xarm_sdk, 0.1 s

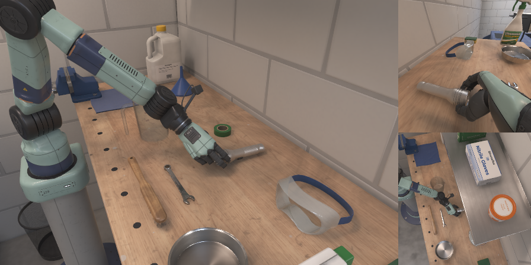R 407 469 28, 1 59 -81, 100 -2 0, 36, tips 16 21 124, 24 72 126, 5 71 125, -10 40 59, -21 40 54. Camera 1003 112 518, -78 38 -51, 45 89 -2
arm.set_servo_cartesian([407.4, 468.9, 27.6, -180.0, -36.2, 88.7])
arm.set_gripper_position(315)
arm.move_thumb(15.6, 20.9, 124.4)
arm.move_index(24.1, 71.6, 125.6)
arm.move_middle(4.9, 71.2, 125.3)
arm.move_ring(-9.6, 39.9, 59.2)
arm.move_little(-21.2, 40.1, 53.7)

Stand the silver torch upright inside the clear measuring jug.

arm.set_servo_cartesian([407.4, 469.7, 29.4, -180.0, -35.2, 88.8])
arm.set_gripper_position(187)
arm.move_thumb(19.6, 61.9, 108.4)
arm.move_index(21.2, 48.6, 118.6)
arm.move_middle(5.9, 50.3, 117.3)
arm.move_ring(-9.6, 40.9, 56.8)
arm.move_little(-21.2, 41.0, 52.2)
